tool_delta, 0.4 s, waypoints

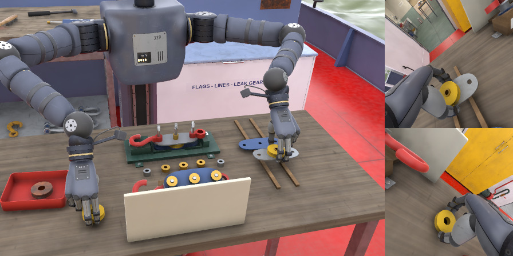R -227 714 706, 0 100 0, 22 0 -97, 48, tips 16 15 124, 24 78 126, 6 78 125, -10 40 59, -21 40 54. L 283 679 940, 0 100 -2, -25 2 97, 54, tips 14 -11 124, 24 -80 125, 6 -80 125, -10 -43 56, -22 -42 51. Base. Camera 734, 2 54 84, 100 -4 0

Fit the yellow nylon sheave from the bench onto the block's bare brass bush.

R500498483500500500486t501521497i499489499m500489498r500501499l500501498 L500500500500500499486t501470494i499516498m499515497r500501500l500500500 B500500500
